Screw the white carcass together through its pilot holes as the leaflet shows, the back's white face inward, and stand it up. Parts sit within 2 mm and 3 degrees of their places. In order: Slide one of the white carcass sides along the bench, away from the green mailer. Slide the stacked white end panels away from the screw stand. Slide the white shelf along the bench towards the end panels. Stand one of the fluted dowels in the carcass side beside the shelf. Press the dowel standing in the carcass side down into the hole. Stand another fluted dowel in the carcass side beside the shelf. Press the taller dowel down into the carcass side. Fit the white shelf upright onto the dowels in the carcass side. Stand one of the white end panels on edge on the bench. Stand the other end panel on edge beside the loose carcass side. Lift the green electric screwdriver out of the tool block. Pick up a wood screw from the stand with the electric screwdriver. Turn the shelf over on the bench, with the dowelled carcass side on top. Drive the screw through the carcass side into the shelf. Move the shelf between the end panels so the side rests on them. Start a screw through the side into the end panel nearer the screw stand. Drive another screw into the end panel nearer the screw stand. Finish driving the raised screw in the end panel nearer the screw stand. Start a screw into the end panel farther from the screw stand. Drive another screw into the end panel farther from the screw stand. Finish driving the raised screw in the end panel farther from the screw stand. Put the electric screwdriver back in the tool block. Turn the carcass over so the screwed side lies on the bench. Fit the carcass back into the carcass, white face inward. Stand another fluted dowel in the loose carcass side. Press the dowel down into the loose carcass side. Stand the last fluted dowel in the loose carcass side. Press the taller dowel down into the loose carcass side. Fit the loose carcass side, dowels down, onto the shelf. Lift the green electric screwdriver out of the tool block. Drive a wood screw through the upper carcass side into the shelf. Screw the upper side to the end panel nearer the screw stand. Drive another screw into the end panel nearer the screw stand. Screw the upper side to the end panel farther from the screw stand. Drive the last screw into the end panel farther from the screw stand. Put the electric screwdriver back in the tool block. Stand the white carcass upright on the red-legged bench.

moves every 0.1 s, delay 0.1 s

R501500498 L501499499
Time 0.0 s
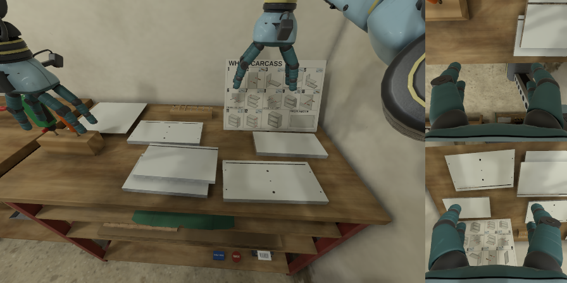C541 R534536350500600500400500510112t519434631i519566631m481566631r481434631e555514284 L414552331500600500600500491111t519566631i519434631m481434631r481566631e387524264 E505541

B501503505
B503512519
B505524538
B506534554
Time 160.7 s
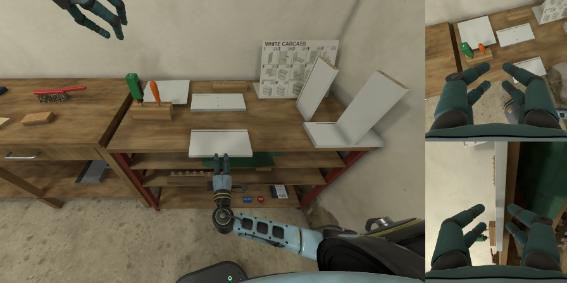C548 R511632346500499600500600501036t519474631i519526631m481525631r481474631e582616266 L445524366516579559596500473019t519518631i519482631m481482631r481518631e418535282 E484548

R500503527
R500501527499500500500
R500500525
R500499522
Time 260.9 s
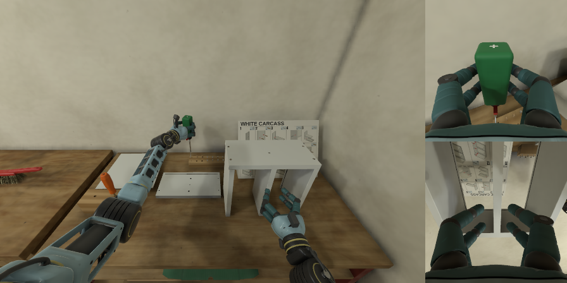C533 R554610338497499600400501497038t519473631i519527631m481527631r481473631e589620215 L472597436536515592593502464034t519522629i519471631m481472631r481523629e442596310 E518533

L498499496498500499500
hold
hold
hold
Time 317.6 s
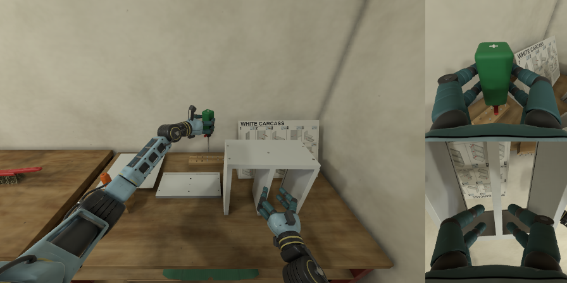C533 R553611340500499600400494500038t518473631i519527631m481527631r481474631e583622215 L498585421562518576577503436034t520522629i519472631m481473630r481523630e433592310 E518533

L497526512i499558452m499557452r498447456
L499518505i499558452m499557452r498447456
L500511501i499558452m499557452r498447456
L500506499i499558452m499557452r498447456
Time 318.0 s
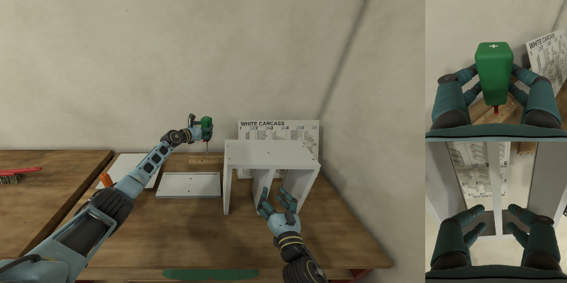C533 R553611340500499600400494500038t518473631i519527631m481527631r481474631e583622215 L496596427562517577578503437034t520522629i519472631m481473630r481523630e438591312 E518533

Li499558452m499557452r498447456
Li498558452m499557452r498447456
Li498558452m499557452r498447456
Li498558452m499557452r498447456
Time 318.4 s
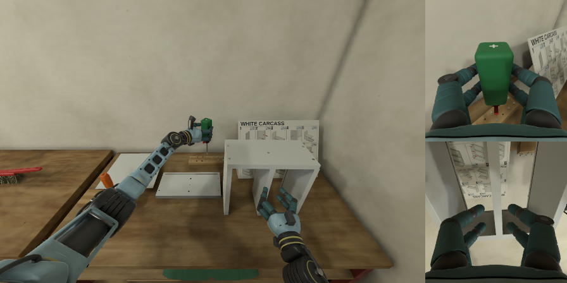C533 R553611340500499600400494500038t518473631i519527631m481527631r481474631e583622215 L496598427562518577578503437034t520522629i519472631m481473630r481523630e438592312 E518533

Li498558452m498557452r498447456
Li498558452m498557452r498447456
Li498558452m498557452r498447456
L501497497i498558452m498557452r498447456
L501496497i498558452m498557452r498447456
Li498558452m498557452r498447456
Li498558452m498557452r498447456
Li498558452m498557452r498447456
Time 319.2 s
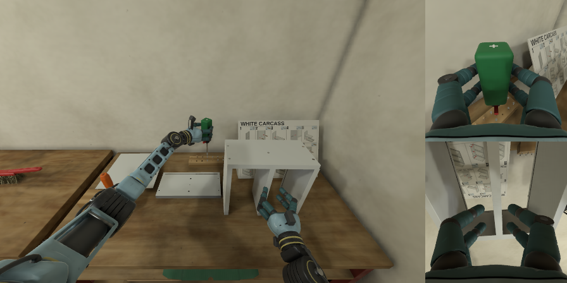C533 R553611340500499600400494500038t518473631i519527631m481527631r481474631e583622215 L496597427562518577578503437034t520522629i519472631m481473630r481523630e438592312 E518533

Li498558452m498557452r498447456
Li498558452m498557452r498447456
Li498558452m498557452r498447456
L500500498i498558452m498557452r498447456
L500504498i498558452m498557452r498447456
L500508498499500500500i498558452m498557452r498447456
L499512498i498558452m498557452r498447456
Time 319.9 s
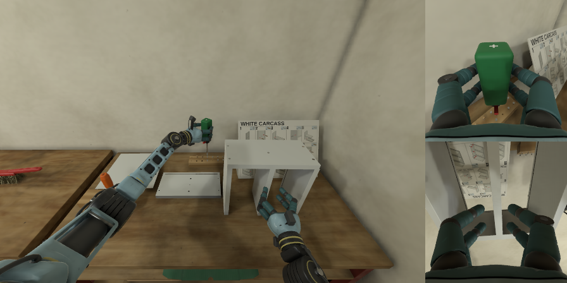C533 R553611340500499600400494500038t518473631i519527631m481527631r481474631e583622215 L496598427562518577578503437034t520522629i519472631m481473630r481523630e438592312 E518533

L499513498i498558452m498557452r498447456
L500513499i498558452m498557452r498447456
L500511499i498558452m498557452r498447456
L500508499i498558452m498557452r498447456
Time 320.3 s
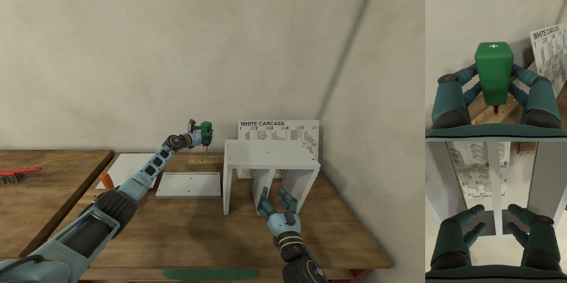C533 R553611340500499600400494500038t518473631i519527631m481527631r481474631e583622215 L496603427562518577578502437034t520522629i519472631m481473630r481523630e439593311 E518533

L499505499i498558452m498557452r498447456
L499503498i498558452m498557452r498447456
L499501497i498558452m498557452r498447456
L499500496i498558452m498557452r498447456
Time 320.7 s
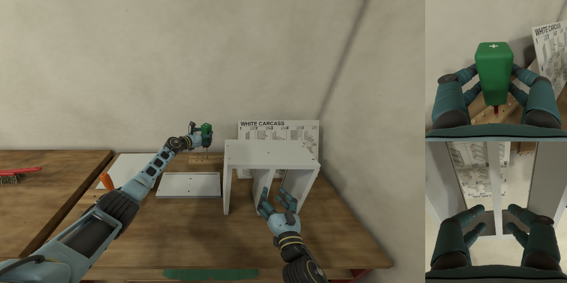C533 R553611340500499600400494500038t518473631i519527631m481527631r481474631e583622215 L496605428562518577578502437034t520522629i519472631m481473630r481523630e441593311 E518533

L500500496i498558452m498557452r498447456
L501500496i498558452m498557452r498447456
L502500497i498558452m498557452r498447456
Li498558452m498557452r498447456
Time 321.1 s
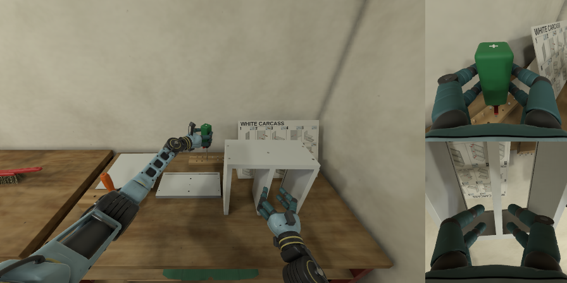C533 R553611340500499600400494500038t518473631i519527631m481527631r481474631e583622215 L496605427562518577578502437034t520522629i519472631m481473630r481523630e440594311 E518533

L502501499i498558453m498557452r498447457
Li498558453m498557452r498447457
L501501500i498558453m498557452r498447457
L500502500i498558453m498557452r498447457
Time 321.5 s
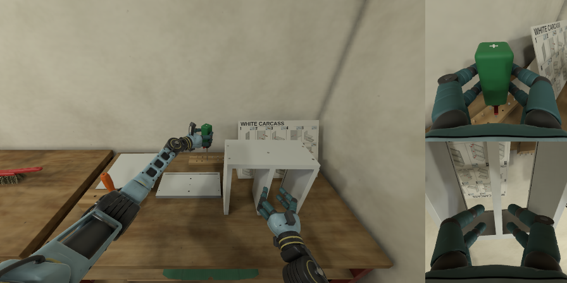C533 R553611340500499600400494500038t518473631i519527631m481527631r481474631e583622215 L496605427562518577578503437034t520522629i519472631m481473630r481523630e441594311 E518533

Li498558452m498557452r498447456
L499502499i498558452m498557452r498447456
L499502497i498558452m498557452r498447456
Li498558452m498557452r498447456
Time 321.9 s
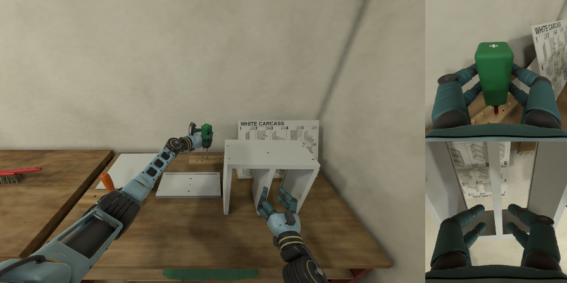C533 R553611340500499600400494500038t518473631i519527631m481527631r481474631e583622215 L496606428562518577578503437034t520522629i519472631m481473630r481523630e441593311 E518533

L500500498i498558452m498557452r498447456
L500497499i498558452m498557452r498447456
L500492499i498558452m498557452r498447456
L500485499i498558453m498557452r498447457
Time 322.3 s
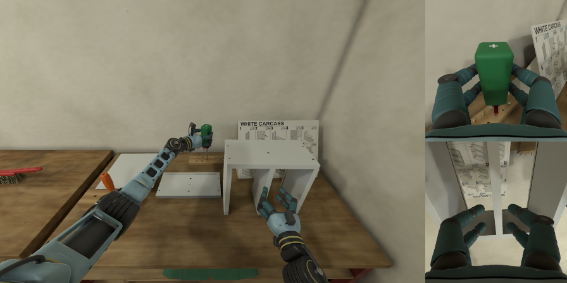C533 R553611340500499600400494500038t518473631i519527631m481527631r481474631e583622215 L496605427562518577578502437034t520522629i519472631m481473630r481523630e441594311 E518533

L500477498i498558453m498557452r498447457
L500471497i498558452m498557452r498447456
L500470497i498558452m498557452r498447456
L500471497i498558452m498557452r498447456
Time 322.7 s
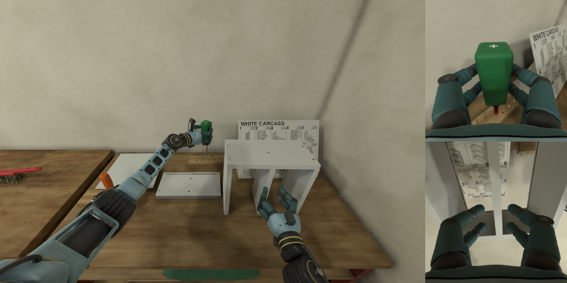C533 R553611340500499600400494500038t518473631i519527631m481527631r481474631e583622215 L496600427562518577578502437034t520522629i519472631m481473630r481523630e439592311 E518533

L501474498i498558453m498557452r498447457
L501479498i498558453m498557452r498447457
L500484498i498558453m498557452r498447457
L500489498i498558452m498557452r498447456
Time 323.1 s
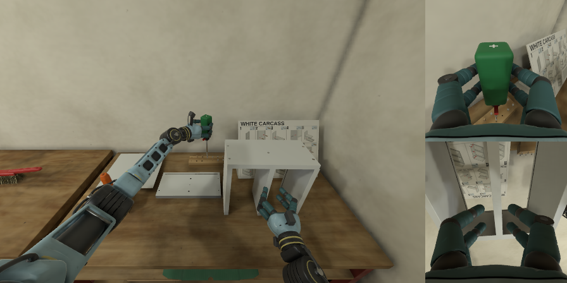C533 R553611340500499600400494500038t518473631i519527631m481527631r481474631e583622215 L496592427562519577578502437034t520522629i519472631m481473630r481523630e437590312 E518533

Li498558452m498557452r498447456
Li498558453m498557452r498447457
Li498558453m498557452r498447457
Li498558453m498557452r498447457
Li498558452m498557452r498447456
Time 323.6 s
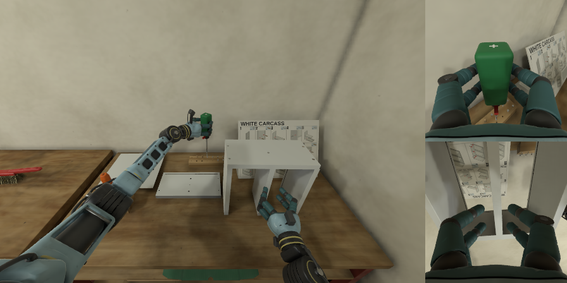C533 R553611340500499600400494500038t518473631i519527631m481527631r481474631e583622215 L496591427562518577578502437034t520522629i519472631m481473630r481523630e436589313 E518533

Li498558452m498557452r498447456 E494498
Li498558453m498557452r498447457 E473491
Li498558453m498557452r498447457 E443481
Li498558453m498557452r498447457 E415472
Li498558453m498557452r498447457 E402468
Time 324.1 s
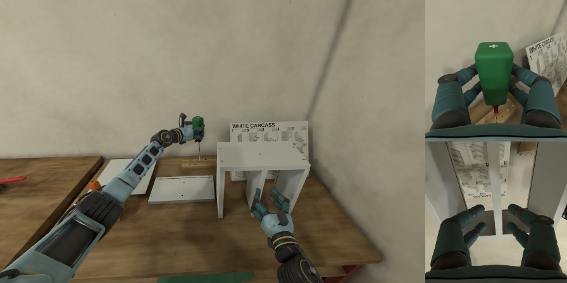C532 R543611343492499600401494492038t518473631i519527631m481527631r481474631e584623221 L479591426555518582583502444034t520522629i519472631m481473630r481523630e430589307 E514532

Li498558453m498557452r498447457 E412471
Li498558453m498557452r498447457 E441480
Li498558453m498557452r498447457
Li498558453m498557452r498447457
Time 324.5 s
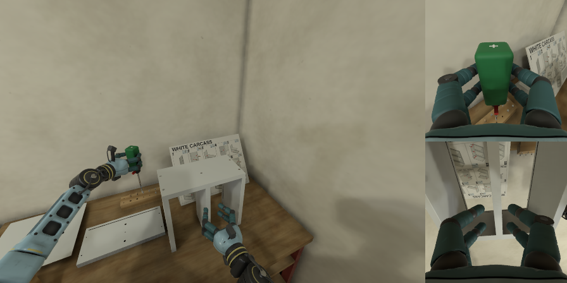C525 R500614350457499590410494457038t518473631i519527631m481527631r481474631e582625250 L411594404522518596597502477034t520522629i519472631m481473630r481523630e407592275 E493525

Li498558453m498557452r498447457
Li498558453m498557452r498447457
Li498558453m498557452r498447457
Li498558453m498557452r498447457
L503497498i498558453m498557452r498447457
L508491498i498558453m498557452r498447457
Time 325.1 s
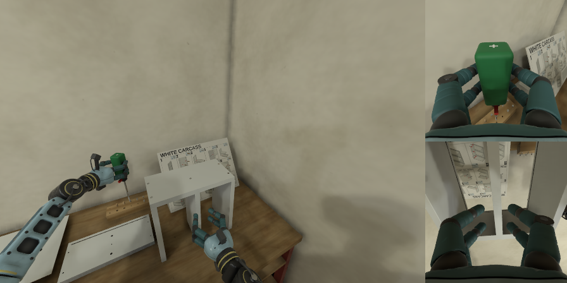C524 R495614350453499588412494453038t518473631i519527631m481527631r481474631e581626254 L404594400518518597598502481034t520522629i519472631m481473630r481523630e405592271 E490524

L515484498500501500500i498558453m498557452r498447457
L525472498500503500500i498558453m498557452r498447457e502496504
L534462499500504500500i498558453m498557452r498447457
L544451501500506500500i498558453m498557452r498447457
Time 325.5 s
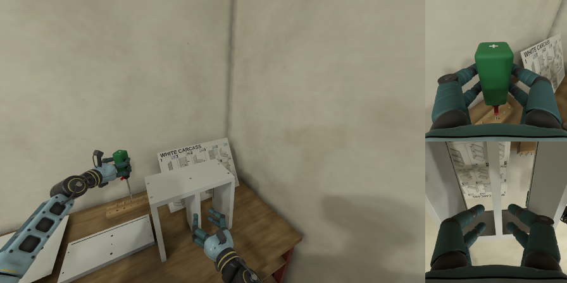C524 R495614350453499588412494453038t518473631i519527631m481527631r481474631e581626254 L408589400520518596598502479034t520522629i519472631m481473630r481523630e405592271 E490524

L550443504500507500500i498558453m498557452r498447457
L555438507500508500500i498558453m498557452r498447457
L558436509500508500500i498558453m498557452r498447457
L561436510501508500500i498558453m498557452r498447457
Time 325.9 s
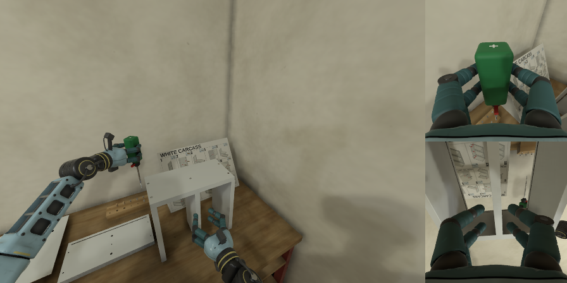C524 R495614350453499588412494453038t518473631i519527631m481527631r481474631e581626254 L423573402527519595596502473034t520522629i519472631m481473630r481523630e407587276 E490524

L563438509501508500500i498558453m498557452r498447457
L566442507501508500500i498558453m498557452r498447457
L570446503500508500500i498558453m498557452r498447457
L573451499500507500500i498558453m498557452r498447457e537470520
